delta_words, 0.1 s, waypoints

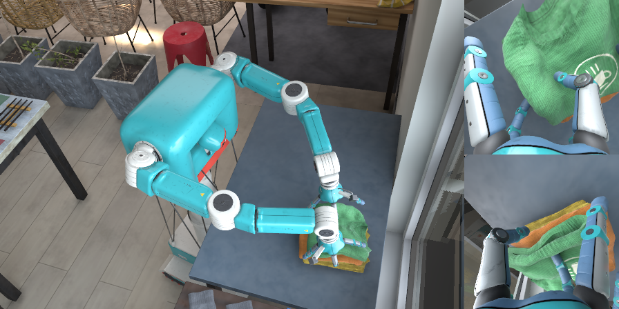R 174 1269 693, 16 98 8, -6 -7 100, 54, tips 0 -34 123, 89 0 115, 0 34 123, -96 0 108. L 202 1268 854, 14 98 -14, 1 -14 -99, 55, tips 0 34 123, 96 0 109, 0 -34 123, -97 0 108. Base. Camera 1369, -9 74 67, 99 12 0

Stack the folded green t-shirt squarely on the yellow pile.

R down 1 near 3 tipright 1 open 1t500500500i503500497m500500499r500500500 L right 1 down 1 away 4 close 1t500500500i500500500m500500500r501500500 B500500500
